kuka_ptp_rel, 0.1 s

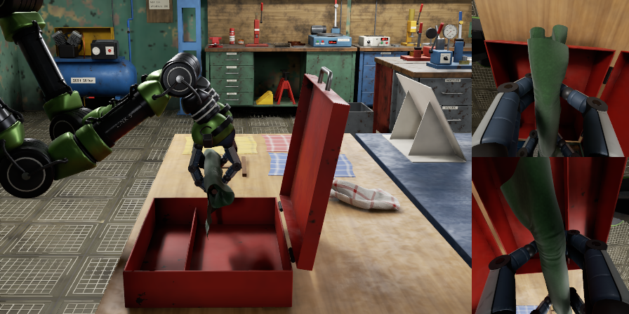R joints -17 20 104 -11 -86 -166, 602 -80 171, 0 1 -100, -100 0 0, 14, tips 0 -16 142, 12 15 146, -12 15 145. L joints -21 21 104 -13 -86 -163, 595 51 172, 0 0 -100, 100 0 0, 2, tips 0 10 140, 12 -9 144, -12 -10 145. Torso joints 680. Base. Camera 671 -1214 545, -2 96 -27, 100 2 0

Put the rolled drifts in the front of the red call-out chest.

R: GRIP(0.0)
L: GRIP(0.0)
SET_base({forward 0.0, left -2.0, turn_left -0.01})
